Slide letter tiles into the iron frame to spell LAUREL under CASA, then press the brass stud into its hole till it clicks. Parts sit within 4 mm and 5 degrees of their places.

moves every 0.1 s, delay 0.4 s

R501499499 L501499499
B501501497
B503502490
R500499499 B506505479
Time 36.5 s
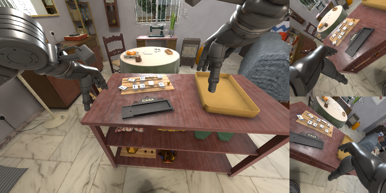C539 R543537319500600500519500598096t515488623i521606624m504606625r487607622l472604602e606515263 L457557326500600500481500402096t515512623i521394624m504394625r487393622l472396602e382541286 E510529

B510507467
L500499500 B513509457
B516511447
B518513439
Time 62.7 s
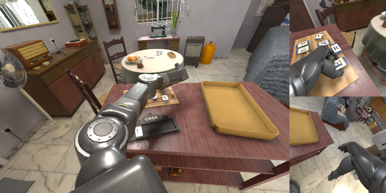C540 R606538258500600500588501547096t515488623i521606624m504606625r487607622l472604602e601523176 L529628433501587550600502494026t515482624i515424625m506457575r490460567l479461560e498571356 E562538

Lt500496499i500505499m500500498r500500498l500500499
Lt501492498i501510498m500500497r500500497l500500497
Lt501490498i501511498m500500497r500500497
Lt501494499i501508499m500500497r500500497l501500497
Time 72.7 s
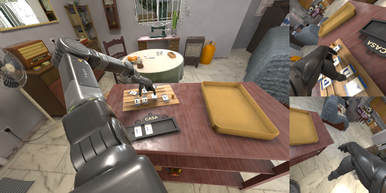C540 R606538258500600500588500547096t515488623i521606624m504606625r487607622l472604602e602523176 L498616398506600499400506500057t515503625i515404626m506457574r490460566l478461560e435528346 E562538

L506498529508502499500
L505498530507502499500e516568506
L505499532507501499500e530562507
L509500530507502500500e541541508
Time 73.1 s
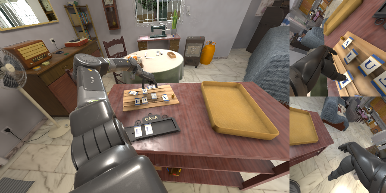C540 R606538258500600500588500547096t515488623i521606624m504606625r487607622l472604602e602524176 L503616418507599513400507507057t515503625i515404626m506457574r490460566l478461560e439543352 E562538

L507502521506502501500e534521507
L505501511
L501500503502500500500
L499498500
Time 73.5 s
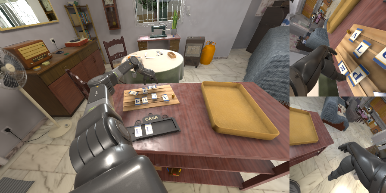C540 R606538257500600500588500547096t515488623i521606624m504606625r487607622l472604602e602523176 L506616431510597522401508509057t515503625i515404626m506457574r490460566l478461560e446568355 E562538

hold
hold
hold
hold
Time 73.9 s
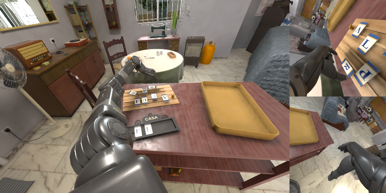C540 R606539257500600500588501547096t515488623i521606624m504606625r487607622l472604602e602524176 L507617436510596525401508511057t515502625i515404626m506457574r490460566l478461560e455574357 E562538

L499498498
L499497497
hold
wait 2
L500498500499498501500
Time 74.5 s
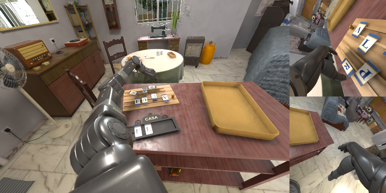C540 R606538258500600500588501547096t515488623i521606624m504606625r487607622l472604602e602524176 L507617436510596525401507511057t515502625i515404626m506457574r490460566l478461560e455573357 E562538

L500499502498495502500
L500506504497491504500
L500514505495489505500
L500525504496491504500
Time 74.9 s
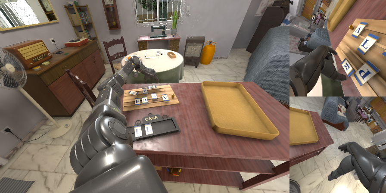C540 R606538258500600500588501547096t515488623i521606624m504606625r487607622l472604602e602524176 L507617436510596525401507511057t515502625i515404626m506457574r490460566l478461560e454573357 E562538

L500531502497494503500
L500526500
L500513499
hold
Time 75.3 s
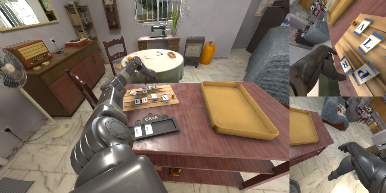C540 R606538258500600500588500547096t515488623i521606624m504606625r487607622l472604602e602524176 L507621438502598521400502498057t515502625i515404626m506457574r490460566l478461560e458574357 E562538

Lt500499500
Lt501495501i501505501m500500499r500500499l501500499
Lt501490501i501510501m500500497r500500497l501500497
Lt501488501i501512501
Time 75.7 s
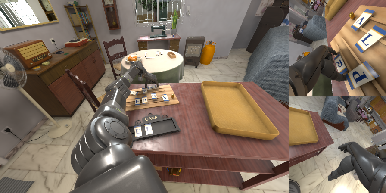C540 R606538258500600500588500547096t515488623i521606624m504606625r487607622l472604602e602524176 L507630438499598519400500494058t515503624i515404626m506457574r490460566l478461560e462577358 E562538

L499502499t501489501m500500497r500500497l501500497
L499503499500500500500t501490500i500509500m500500497r500500497l501499497
Li500509500m500500497r500500497
Lt501490500m500500497r500500497l500500498
L500503499t502489500i501510500m500500497r500500497l500500498
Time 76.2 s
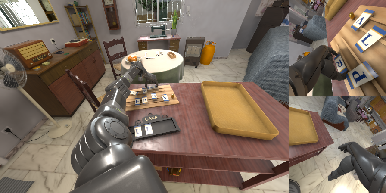C540 R606539258500600500588500547096t515488623i521606624m504606625r487607622l472604602e602524176 L507629438499598519400500494050t514498625i515409626m506456572r490460563l479461557e462577358 E562538

hold
Lt501488500i501511500m500500497r499499498l500499498
L500502498
L500496498
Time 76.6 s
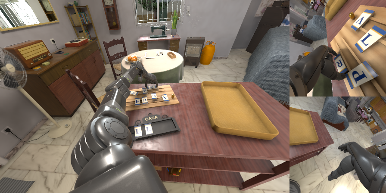C540 R606538258500600500588500547096t515488623i521606624m504606625r487607622l472604602e602524177 L507630439499598519400500494048t514497625i515410626m506456568r491460560l479460554e462577358 E562538

L500488498t501487500m500499498r500498499l500499499
L498474494500502500500
L495465486501505500500
L489467472501511499500e458477494
L485478461500516499500e451459490
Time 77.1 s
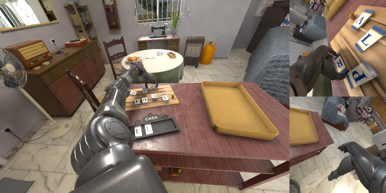C540 R606538258500600500588500547096t515488623i521606624m504606625r487607622l472604602e602524176 L507629438499598519400500494048t514496625i515411625m506456564r490459557l479460552e462577358 E562538

L484489456500518500500
Re500501502 L485496456499517500500e472436490
L485499454499517500500
L482499452499518499500
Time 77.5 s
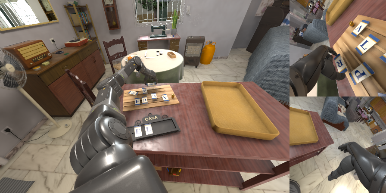C540 R606538257500600500588501547096t515488623i521606624m504606625r487607622l472604602e602524176 L505619433500598520400500502048t514496625i515411625m506455563r490458556l478459551e451571356 E562538

L481498450499520499500
L481498451499520499500
L481499450500520500500
L481499450500520500500
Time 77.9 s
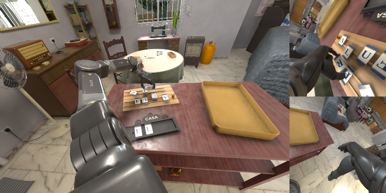C540 R606538257500600500588500547096t515488623i521606624m504606625r487607622l472604602e602524176 L499616415505598519403500526048t514496625i515411625m506455563r490458556l478459551e438546352 E562538

L482498450500521500500
L482498450500521500500
L482499451499520500500
L482499451499520500500
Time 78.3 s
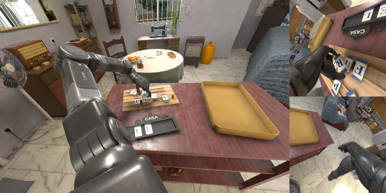C540 R606538258500600500588501547096t515488623i521606624m504606625r487607622l472604602e602524176 L491616395510598517414500551048t514496625i515411625m506455563r490458556l478459551e432531345 E562538

L482499451500520500500
L483499450500521500500
L483499451499520500500
L483499451499520500500
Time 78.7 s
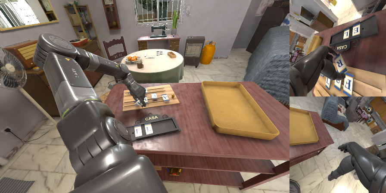C540 R606538258500600500588500547096t515488623i521606624m504606625r487607622l472604602e602524176 L484616375514598513432500574048t514496625i515411625m506455563r490458556l478459551e428523338 E562538

L483500452500520500500
L484501453500519501500
L487507460500516501500e497495493
L490516471499512500500
